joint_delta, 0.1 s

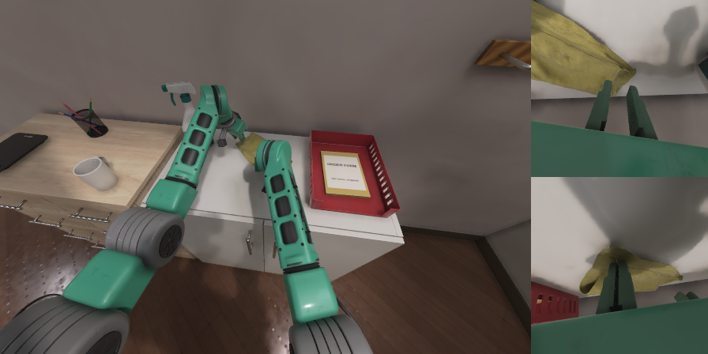R joints -33 59 7 34 152 80 167, 691 181 134, 49 21 -84, -40 92 0, 2. L joints 10 58 11 39 154 99 131, 766 350 178, 44 -1 -90, 14 99 6, 25. Torso joints 164. Base. Head 23 52. Camera 270 29 661, 57 24 -79, 38 -92 0

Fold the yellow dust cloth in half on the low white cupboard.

R500498500501500501500498 L494538461462514443561481 B500500500
